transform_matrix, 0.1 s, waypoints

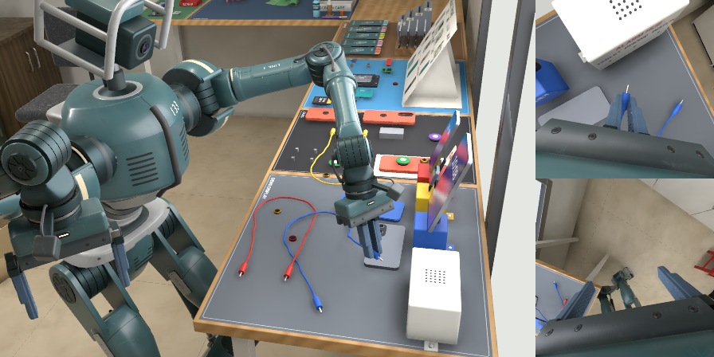R 374 -420 313, 0 -1 -100, -50 -86 1, 110. L 552 123 76, 28 -13 -95, -41 -91 0, 12. Base. Camera 936 -747 818, -50 70 -51, 83 55 -7
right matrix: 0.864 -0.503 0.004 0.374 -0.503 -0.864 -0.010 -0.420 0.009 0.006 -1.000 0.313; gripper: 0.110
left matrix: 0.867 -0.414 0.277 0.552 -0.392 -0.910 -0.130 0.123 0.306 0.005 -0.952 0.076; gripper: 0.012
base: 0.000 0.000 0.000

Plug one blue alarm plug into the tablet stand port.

right matrix: 0.866 -0.500 0.004 0.374 -0.500 -0.866 -0.010 -0.419 0.009 0.006 -1.000 0.313
left matrix: 0.948 -0.084 0.306 0.545 -0.080 -0.996 -0.028 0.176 0.307 0.002 -0.952 0.080; gripper: 0.000
base: 0.001 0.000 0.000
